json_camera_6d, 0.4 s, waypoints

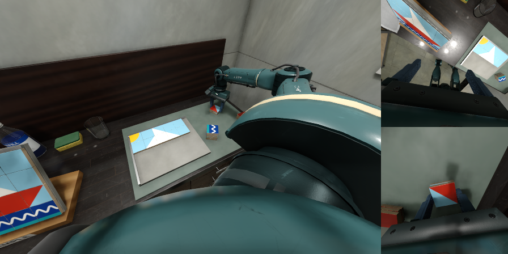R 155 -115 764, 1 69 72, -77 -46 44, 54. L -391 -15 189, 0 70 72, 71 -51 49, 110. Base. Head -45 46. Camera 501, 0 -69 -72
{"right": {"position": [0.155, -0.115, 0.764], "rotation": [-0.637, 0.559, -0.531, -0.771, -0.457, 0.444], "gripper": 0.054}, "left": {"position": [-0.391, -0.015, 0.189], "rotation": [-0.708, -0.505, 0.494, 0.706, -0.507, 0.494], "gripper": 0.110}, "base": [0.000, 0.000, 0.000], "head": [-0.779, 0.802]}

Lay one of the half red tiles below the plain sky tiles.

{"right": {"position": [0.152, -0.118, 0.757], "rotation": [-0.647, 0.553, -0.526, -0.763, -0.464, 0.451], "gripper": 0.045}, "left": {"position": [-0.391, -0.015, 0.189], "rotation": [-0.708, -0.505, 0.494, 0.706, -0.507, 0.494], "gripper": 0.110}, "base": [0.000, 0.000, 0.000], "head": [-0.779, 0.802]}
